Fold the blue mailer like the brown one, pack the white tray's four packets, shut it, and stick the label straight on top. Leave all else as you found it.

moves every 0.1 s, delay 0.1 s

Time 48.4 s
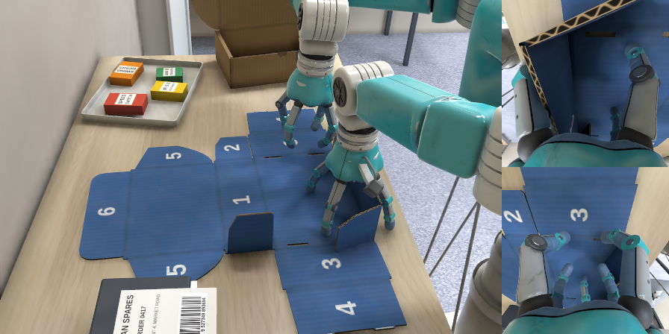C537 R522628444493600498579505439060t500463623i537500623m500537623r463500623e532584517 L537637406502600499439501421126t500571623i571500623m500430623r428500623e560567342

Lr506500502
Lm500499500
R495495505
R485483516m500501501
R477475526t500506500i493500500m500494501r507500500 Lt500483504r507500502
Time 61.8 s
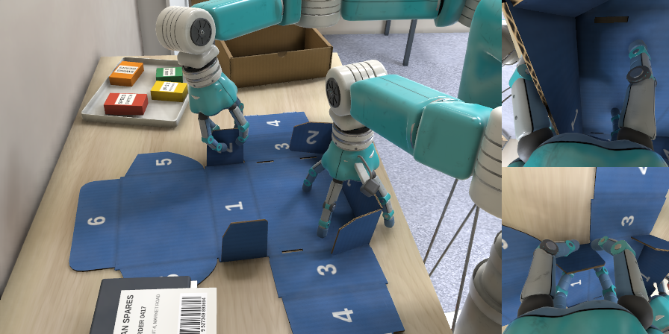C537 R489627440529596504578479441026t500480623i520500623m500520623r479500623e527581486 L536637407505600500441503420126t500576622i574500622m500427623r426500622e560568342

R498500499t500505500i495500500m500495500r504500500 Li500500501r502500502
Rt500505500i495500500m500494500r504500500
R499500499500500499500t500505500i495500500m500494500r505500500 L501516494t500490504
R499500499t500505500i494500500m500494500r505500500
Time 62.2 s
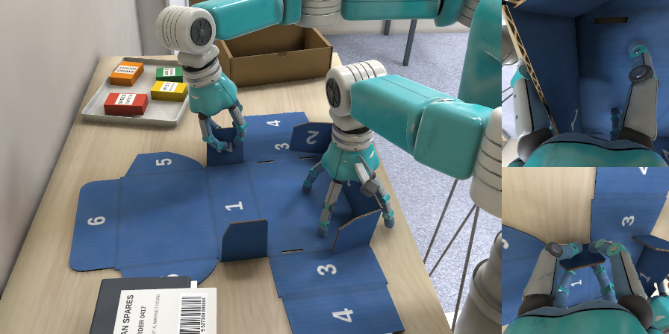C537 R489627440529596504578479441013t500487623i514500623m500513624r484500623e527581486 L536637407504600501441503420126t500576622i574500623m500427623r426500623e560568342

Rt500505500i494500500m500494500r505500500
R498500499t500505500i494500499m500494499r505500500 Lt500490504i499500500
Ri499500499m500498499r505500500 Lt500489504
Rt500502499i496500498m500495498r503500499 Lr503500501
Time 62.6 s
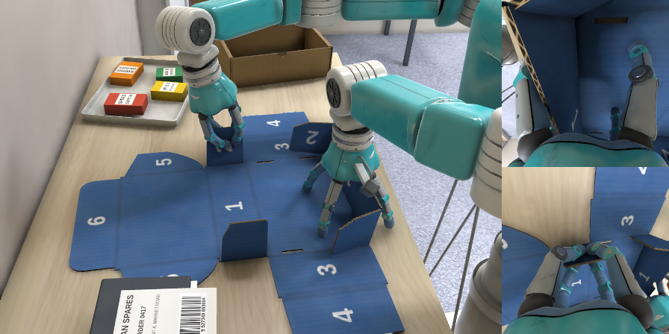C537 R489627440529596504578479441006t500491624i510500624m500510624r489500624e527581485 L536637407504600501441503420126t500576622i573500623m500427623r426500623e560568342

Rt500510493i483500490m500482489r514500491
Rt500518487i473500481m500472480r525500482 Lr503500500
Rt500521484i469500475m500468474r529500476 Lt500489504
R498500499i470500476r529500477
Rt500520486i471500477r528500478 Lt500489504r502500501
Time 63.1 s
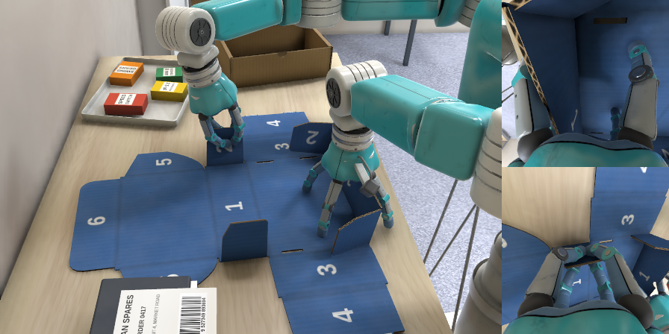C537 R489627440529596504578478442002t500493622i508500623m500509624r490500622e527581485 L536637407504600501441503420126t500575622i573500623m500427623r427500622e560568342

Rm500469475
Lt500488504
hold
R502499501501501506500
R509497499499501514500 Lt500488505
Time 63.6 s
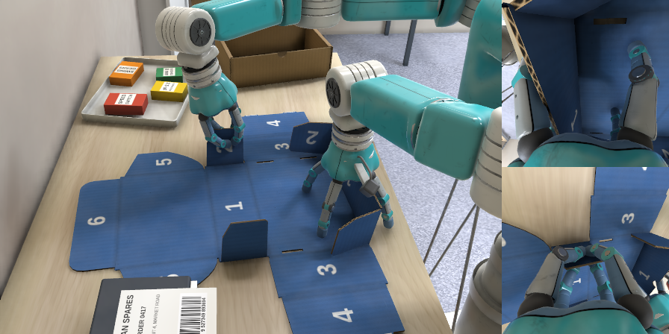C537 R489627439528596503578479441002t500493622i507500623m500508623r490500622e527581488 L535637407504600500441503420126t500575622i573500623m500427623r427500622e560568342

R513496499498500518500 Li501500500
R515497500498500519500e503494536
R516498500498500519500
R518500500498500518500 Lr501500501
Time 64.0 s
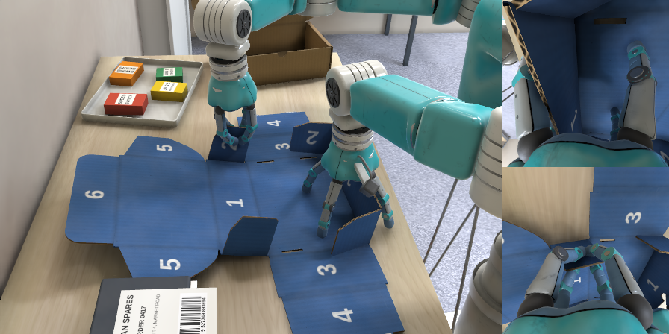C537 R494626439501600500581499441001t500493622i507500622m500508623r491500622e528579503 L535637407504600500441503419126t500575623i575500622m500427623r427500623e560568342

R518502500497500518500 Li499500500
R518504501497499518500
R517506502498499517500i472500478r525500480 Lt500489504i499500500
R517508502498500517500 Li499500500
